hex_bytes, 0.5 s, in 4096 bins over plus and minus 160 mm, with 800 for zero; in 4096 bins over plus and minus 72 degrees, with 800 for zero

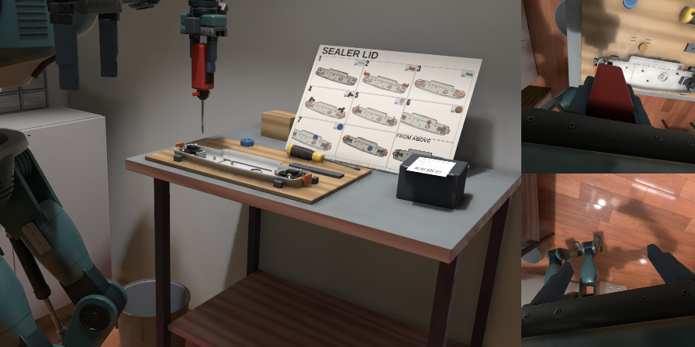R -208 96 701, 0 100 0, -12 0 -99, 110. L -131 157 1352, 1 100 1, 76 0 -65, 42. Base. Camera 384, 1 30 95, 100 -4 0

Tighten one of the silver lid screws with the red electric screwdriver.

8008008008008008000007167FE890800800800B5E800800800
